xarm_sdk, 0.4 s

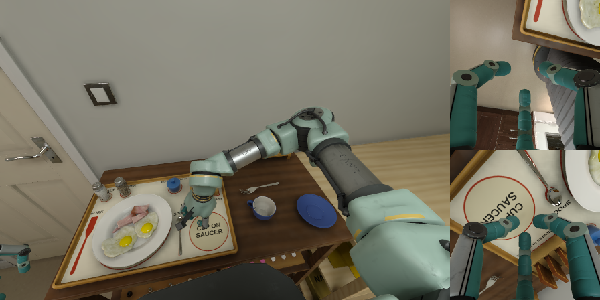R 425 -12 99, 13 17 -98, 95 25 17, 20, tips 0 -17 147, 18 11 147, -15 8 147. L 337 413 188, 1 0 -100, 61 -79 0, 44, tips 0 30 147, 26 -15 147, -26 -15 147. Base. Head -15 40. Camera 108 -19 651, 74 -21 -64, -27 -96 0
right.set_servo_cartesian([424.7, -12.4, 99.2, 170.3, -7.4, 106.0])
right.set_gripper_position(122)
right.move_thumb(0.0, -17.3, 146.6)
right.move_index(17.7, 10.6, 146.7)
right.move_middle(-14.6, 8.2, 146.8)
left.set_servo_cartesian([337.1, 413.2, 188.0, 179.8, -0.3, 37.6])
left.set_gripper_position(262)
left.move_thumb(0.0, 29.8, 146.6)
left.move_index(25.7, -14.9, 146.5)
left.move_middle(-26.0, -15.3, 146.7)
base.move(0.0, 0.0, 0.0)
head.move(-15.5, 40.0)

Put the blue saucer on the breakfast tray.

right.set_servo_cartesian([411.8, -143.7, 98.8, 174.0, -6.9, 83.4])
right.set_gripper_position(123)
right.move_index(17.7, 10.8, 146.7)
right.move_middle(-14.4, 8.2, 146.8)
left.set_servo_cartesian([337.1, 412.5, 188.4, 179.9, -0.4, 37.6])
left.move_thumb(0.0, 29.4, 146.3)
left.move_index(25.5, -15.2, 146.6)
left.move_middle(-26.3, -15.4, 146.8)
head.move(-15.5, 39.9)
